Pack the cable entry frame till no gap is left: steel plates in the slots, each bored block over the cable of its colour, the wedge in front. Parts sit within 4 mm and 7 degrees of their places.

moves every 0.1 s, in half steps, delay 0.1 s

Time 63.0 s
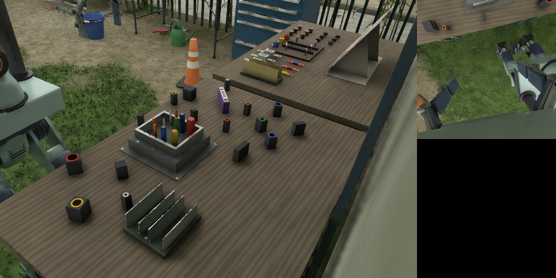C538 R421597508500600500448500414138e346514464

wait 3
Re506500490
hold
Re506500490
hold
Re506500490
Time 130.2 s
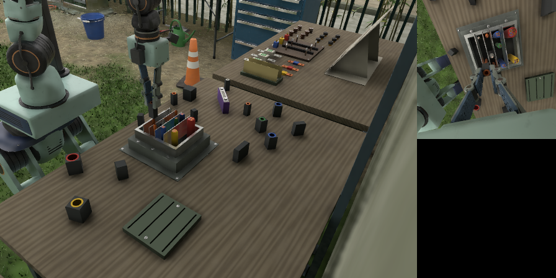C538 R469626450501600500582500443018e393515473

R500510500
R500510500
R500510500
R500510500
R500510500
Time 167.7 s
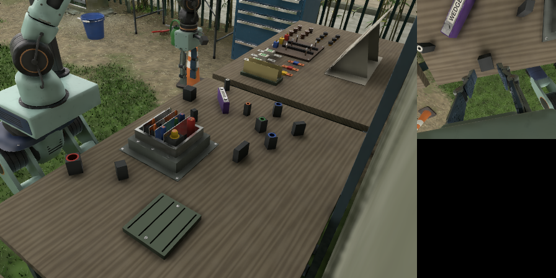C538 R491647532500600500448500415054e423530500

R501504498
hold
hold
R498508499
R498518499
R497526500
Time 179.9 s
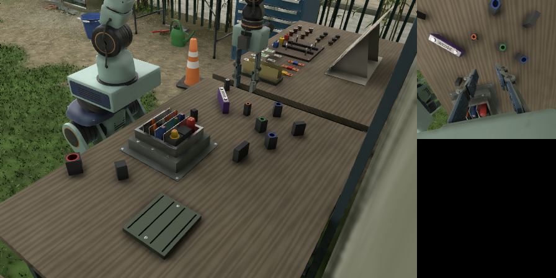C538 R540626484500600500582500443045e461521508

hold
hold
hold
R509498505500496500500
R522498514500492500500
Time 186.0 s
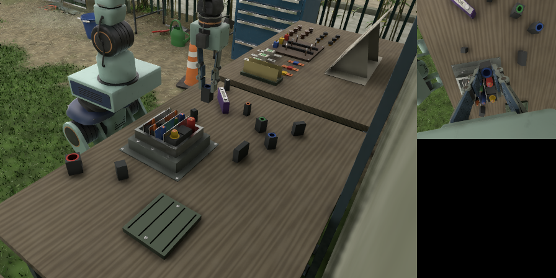C538 R504620467501600500586499449028e434514511

R436508464500508503500
R452514473500506503500
R472518484499504502500
R485518493
R495514496
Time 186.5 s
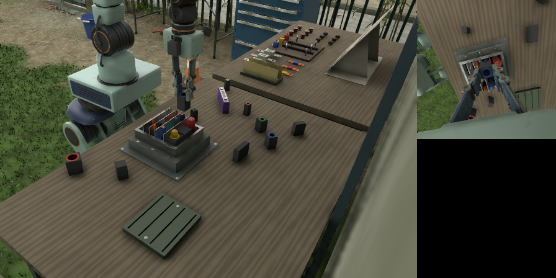C538 R490624459500600500583500444028e431514512

R498508499
R500504500500502500500
hold
hold
hold
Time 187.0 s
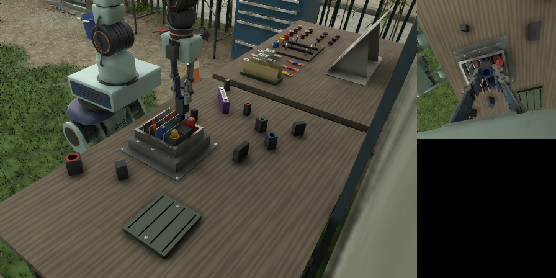C538 R490625459500600500582500443028e432514512

R500502500
R501506498
R501510498
R500510500
R500510500
R500510500
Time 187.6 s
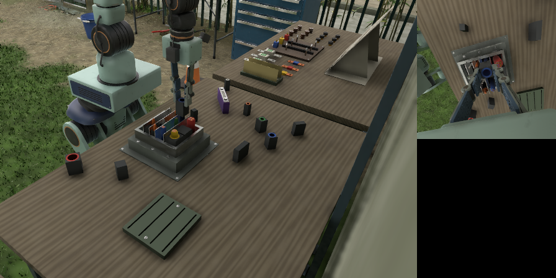C538 R490627459500600500582500443028e433514511

R500512500
R500510500
R500510500
R500510500
R500510500
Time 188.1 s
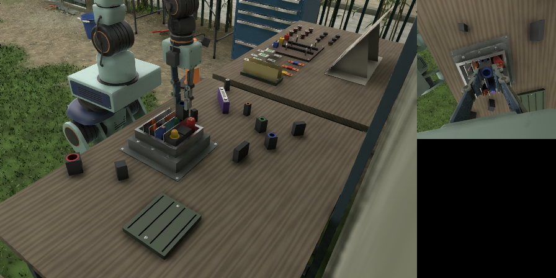C538 R490630459500600500582500443028e434514510

R500510500
R500510500
R500510500
R500510500
R500512500
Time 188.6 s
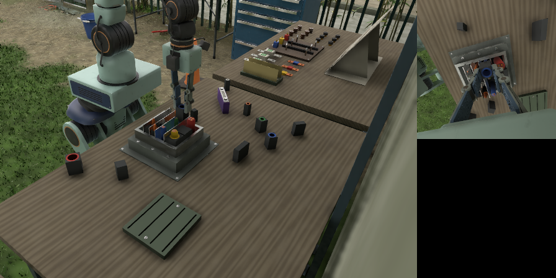C538 R490633459500600500582500443028e436515509

R500510500
R500510500
R500508500
R500508500500500500510
R500504500500500500507
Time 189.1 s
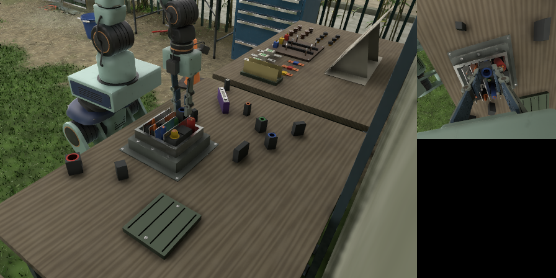C538 R490636459500600500582500443028e437515508

hold
hold
hold
hold
R500490500
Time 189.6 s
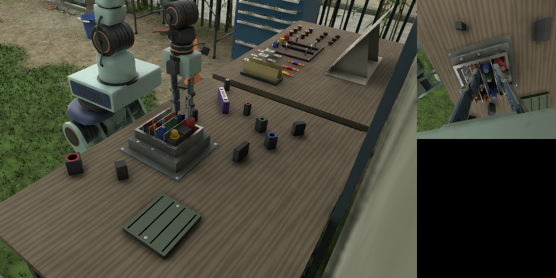C538 R490636459500600500582500443036e437515508

R504480501500500500509
R523478507500502500500
R545482515500504500500
R570488522500508500500
R586494528500512500500
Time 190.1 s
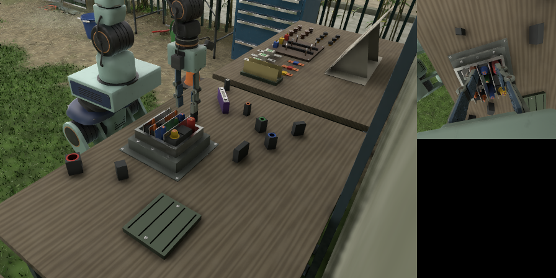C538 R495632460500600500581500442045e437515509

R596498529500516500500
R599500531500518500500
R598500533501520498500
R598500530501520498500
R598502530501520498500
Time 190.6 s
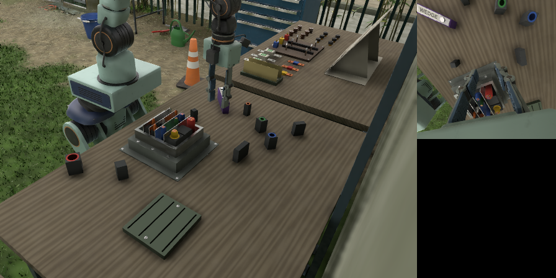C538 R523631469499600500570500429045e456519504

R599508531500522497500
R596514532500522497500e570532504
R593522529501520498500
R583532526501518498500
R567542520500516497500
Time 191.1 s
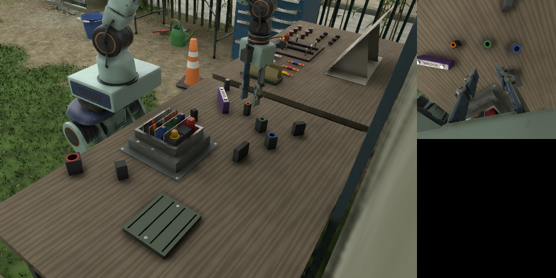C538 R549635478499600500555501417045e476529504

R545544515500512497500
R526542506500508497500
R510534501498506499500
R503526500
R500516500
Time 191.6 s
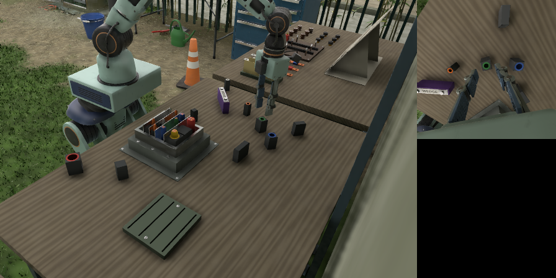C538 R558645480500600500547500412045e483534504

R500508500501500498500
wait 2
R500500500
hold
R500502500
R498508499
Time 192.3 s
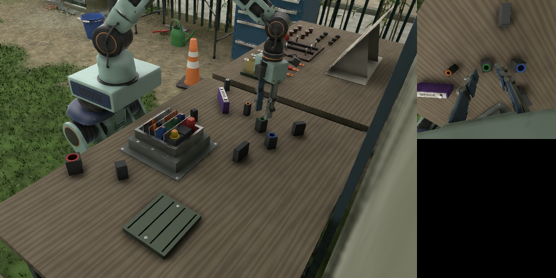C538 R558648480500600500547500412045e484535504

R498516499
R498524499
R500528500500498500500
R500524500
R500518500
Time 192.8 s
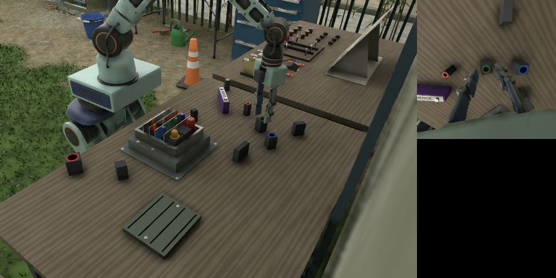C538 R557653480500600500548500412045e486537503

R500510500
R500506500
hold
hold
R500500500500500500460
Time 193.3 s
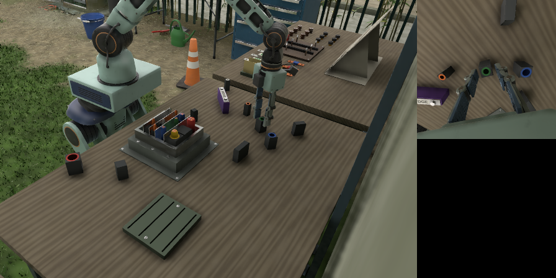C538 R557655480500600500548500412045e486537503

R500500500500500500460
R500500500500500500460
R500500500500500500462
hold
hold
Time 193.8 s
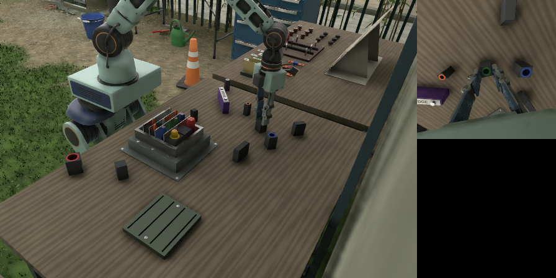C538 R557655480500600500548500412029e486537503

hold
hold
R500488500
R500474500
R497450500
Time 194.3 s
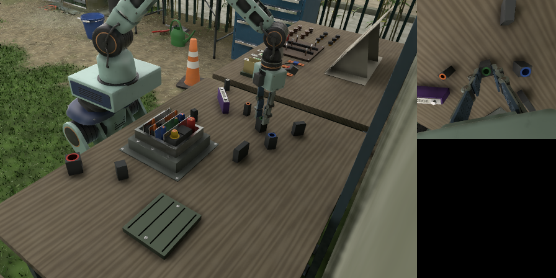C538 R557654480500600500548500412028e486537503

R493430496500498500500
R478414492500494500500
R465406486500492500500
R446412480502488501500
R431426473500484503500
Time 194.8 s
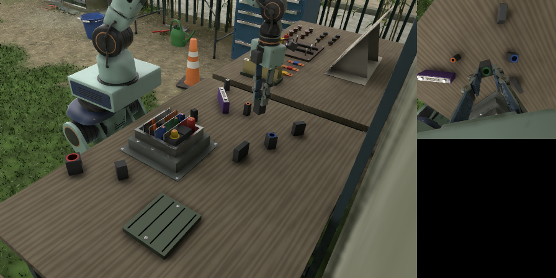C538 R552633478501600500552499415028e476529504

R418444467499484502500
R409458465499482502500
R403474463500482503500
R400486460500482503500
R399496462502482501500
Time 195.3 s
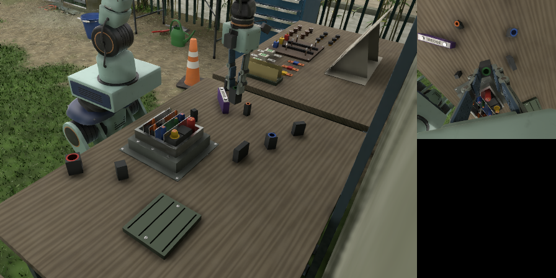C538 R528620468500600500565500424028e455519505

R399498462500482500500
R400500460499482502500
R402500461499482502500
R406502463500484503500
R413504466500486503500
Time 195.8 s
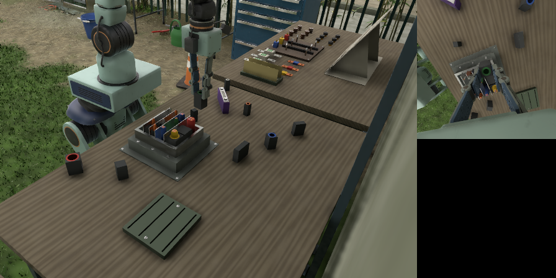C538 R501620458501600500577499436028e438515509

R430510472499488502500
R449514480499490502500
R468516489
R482518493500498503500
R493514496
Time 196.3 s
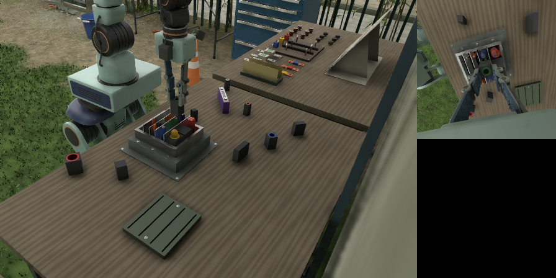C538 R486623452500600500582500443028e432514511

R498510499
hold
R502502501
hold
hold
hold
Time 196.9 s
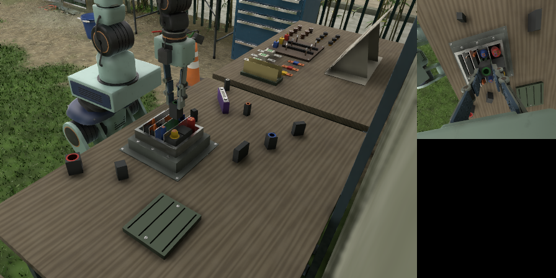C538 R485625452499600500583501444028e433514510

R500502500
R500506500
R500510500
R500510500
R500510500
R500510500
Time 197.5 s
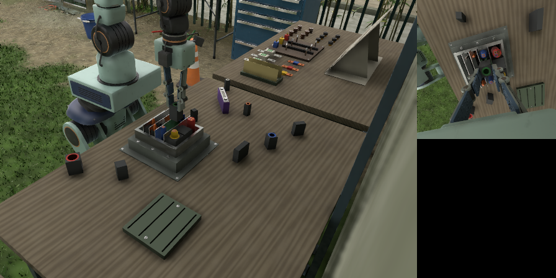C538 R485628452499600500583500444028e434515509

R500510500
R500510500
R500512500
R500512500
R500510500
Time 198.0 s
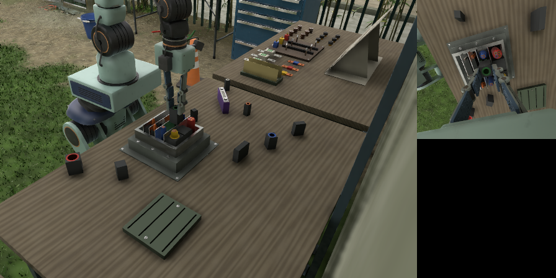C538 R485631452499600500583501444028e435515508

R500510500
R500510500
R500510500
R500510500
R500510500
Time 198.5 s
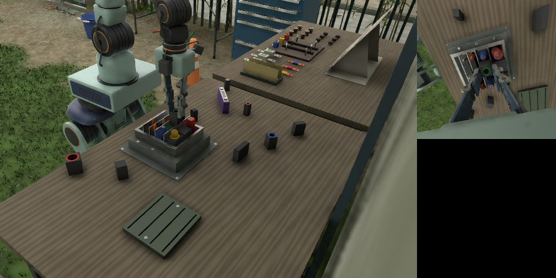C538 R485634452499600500583500444028e437515507

R500510500
R500510500
R500510500
R500510500
R500510500
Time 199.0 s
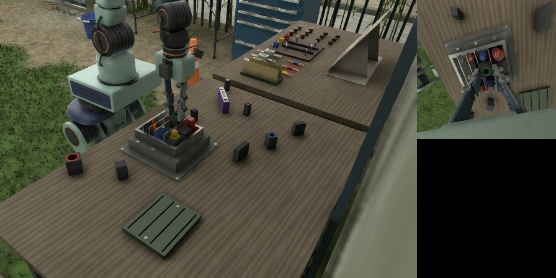C538 R485636452499600500583501444028e438515506

R500510500
R500510500
R500508500498500499510
R500504500498500499507
hold
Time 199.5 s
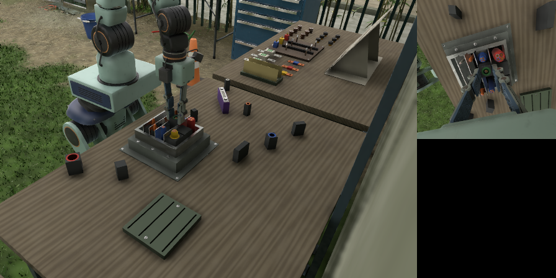C538 R485639452500600499583500444036e439515506

hold
hold
hold
hold
hold
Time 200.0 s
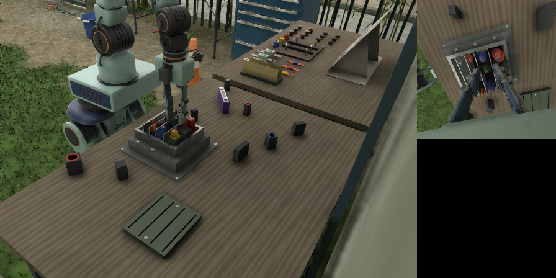C538 R485639452500600499583500444036e439515506

hold
hold
R500488500
R503478500
R510470501
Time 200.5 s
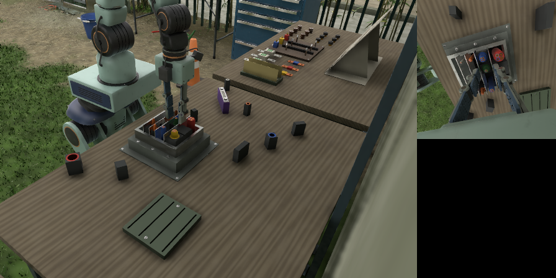C538 R485636452500600499583500444036e438515507

R523470501502502501509
R549478504502508501500
R574488505500512500500
R593496505500516500500
R600500506501522498500
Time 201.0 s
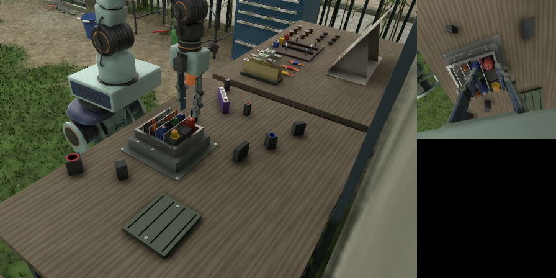C538 R501631453499600500577500437045e444516504

R603500506501526498500
R604500507498528499500e570522488
R604500507498530499500
R603502508500528497500
R603504506501528498500
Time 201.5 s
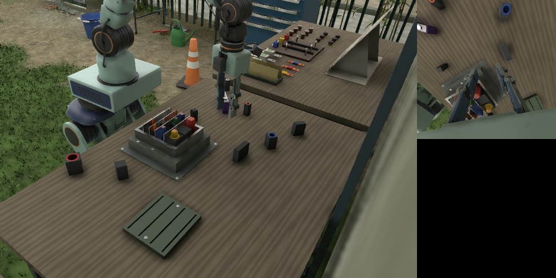C538 R529632455499600500558500419045e463523500

R603508506501528498500
R601514507500530497500
R597520506500530497500
R587532505498526499500
R573542504498522499500
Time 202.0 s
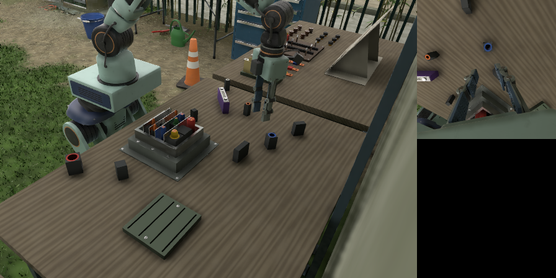C538 R555637456499600500535500406045e483536497

R550544503500516497500
R528540500500512497500
R511532499
R503524500
R500516500
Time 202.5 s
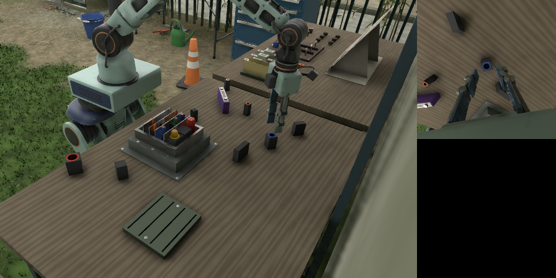C538 R563646457500600500526500403045e491543496

R500510500
R500504500500502500500
hold
hold
R500508500
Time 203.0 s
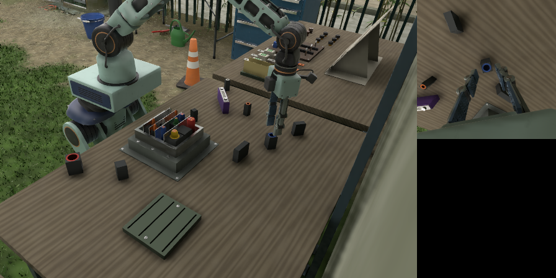C538 R563648457500600500525500403045e491543496

R501518498
R501526498
R500530500
R500526500
R500518500
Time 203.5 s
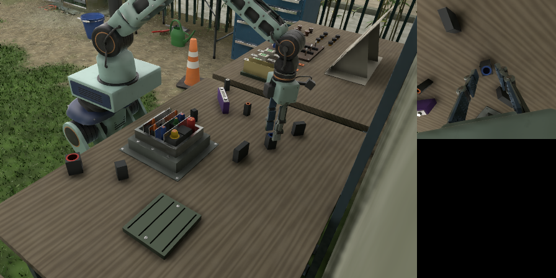C538 R563654457500600500525500403045e492545495

R500510500
R500506500
hold
hold
R500500500500500500460
R500500500500500500460
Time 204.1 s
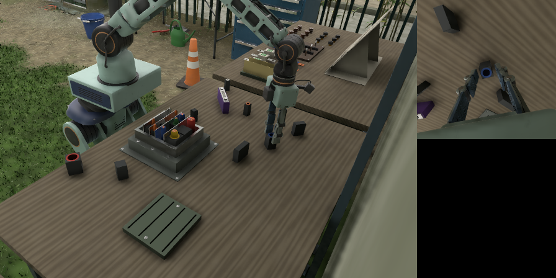C538 R563656457500600500525500403045e493546495

R500500500500500500460
R500500500500500500464
hold
hold
hold
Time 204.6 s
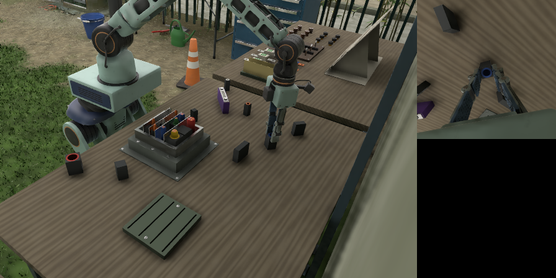C538 R563656457500600500525500403029e493546495

hold
R500488500
R498474499e495490509
R496452499
R492434501500504500500
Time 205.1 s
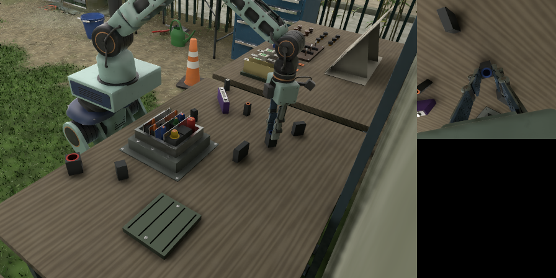C538 R562652457500600500525500403028e493545496

R480414496500508500500
R464406493500512500500
R444414489500518500500
R428426486502522501500
R415444483502524501500
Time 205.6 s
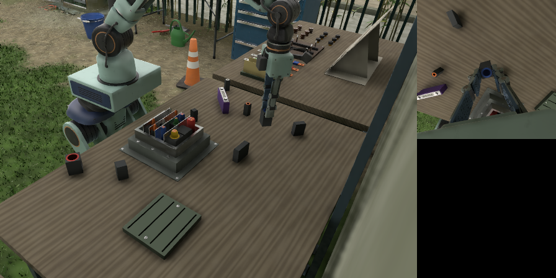C538 R551628454501600500511499401028e478532499

R406458481502528501500
R401472481500530503500
R399482480500530503500
R396490480500530503500
R396496480502528501500
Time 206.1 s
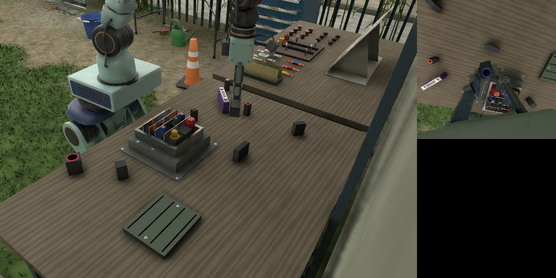C538 R524620449500600500484500401028e460521503

R395500479502528501500
R395500479499530502500
R396500480499530502500
R398500482502528501500
R402502480502526501500
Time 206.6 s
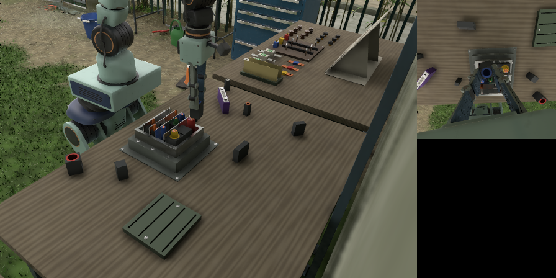C538 R498620444501600499460500408028e445516506

R413506482500522503500
R431510486500516503500
R447514489499514502500
R467516493
R483516496500504500500
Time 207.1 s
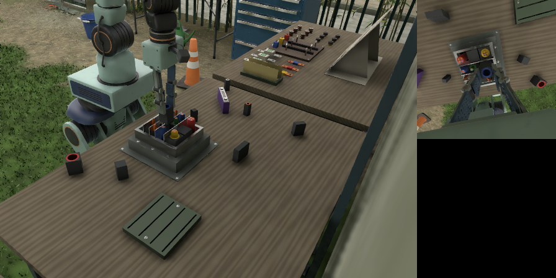C538 R478623440500600499445500417028e435515508

R494514498
R500510500
hold
hold
hold
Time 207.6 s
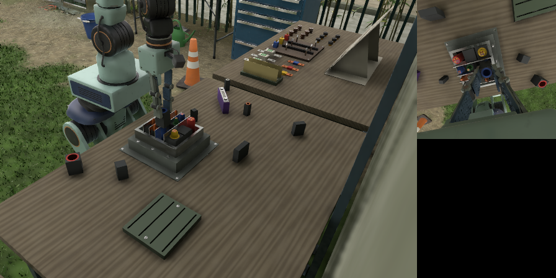C538 R477625440500600500444500417028e436515507

R498502499500502500500
R497504497
R497506497
R498508499
R500510500
R500512500
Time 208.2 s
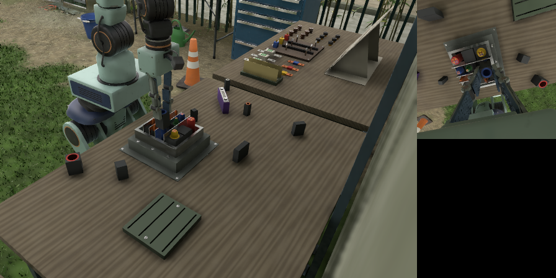C538 R477627440500600500443500418028e436515507

R500512500
R500510500
R500510500
R500510500
R500510500
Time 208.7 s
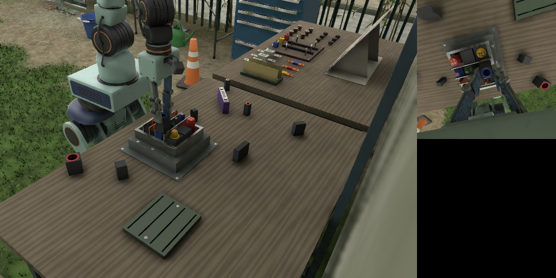C538 R477630440500600500443500418028e438515506

R500510500
R500510500
R500510500
R500512500
R500512500
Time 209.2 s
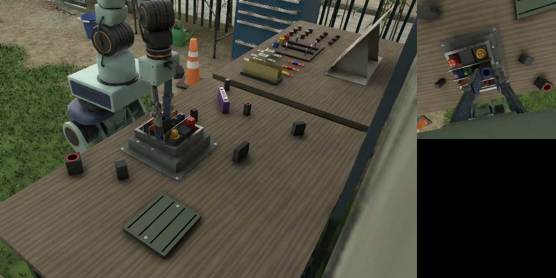C538 R477633440500600500443500418028e440515505

R500510500
R500510500
R500510500
R500510500
R500510500
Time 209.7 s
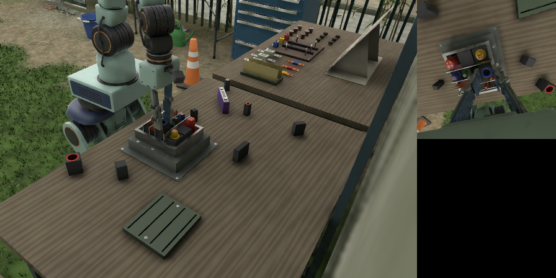C538 R477636440500600500443500418028e442516504

R500510500
R500510500
R500512500
R500512500
R500510500
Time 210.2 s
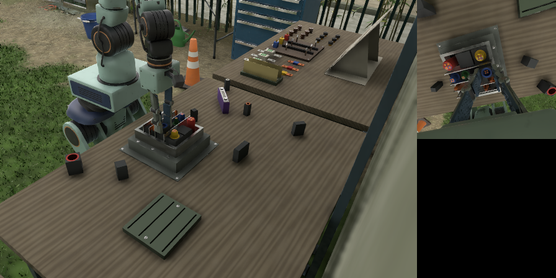C538 R477639440500600500443500418028e443516503

R500510500
R500510500
R500510500
R500510500
R500510500
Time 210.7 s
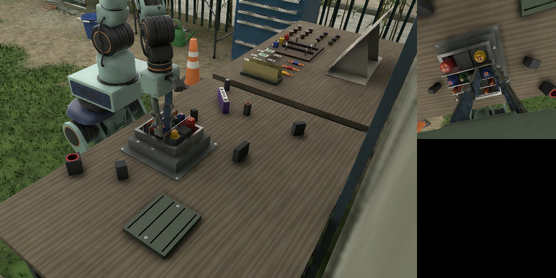C538 R477642440500600500443500418028e445517502

R500510500
R500510500
R500508500
R500504500500500500510
R500502500500500500507
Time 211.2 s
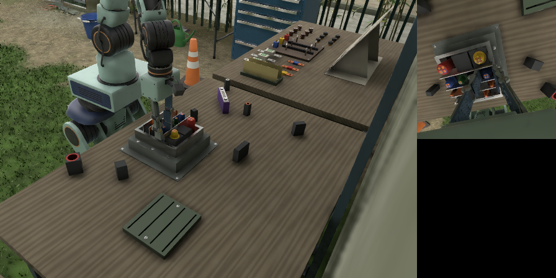C538 R477644440500600500443500418028e447517501

hold
hold
hold
hold
R500488500
R500474500
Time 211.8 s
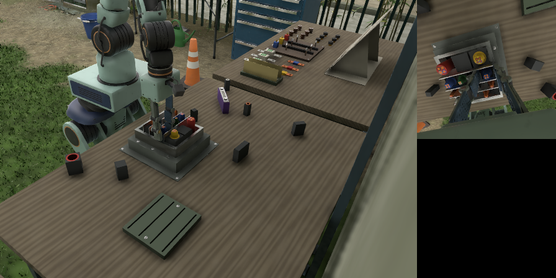C538 R477644440500600500443500418036e447517501

R497458500
R502450501
R512454510
R526470525502502501500
R548484543
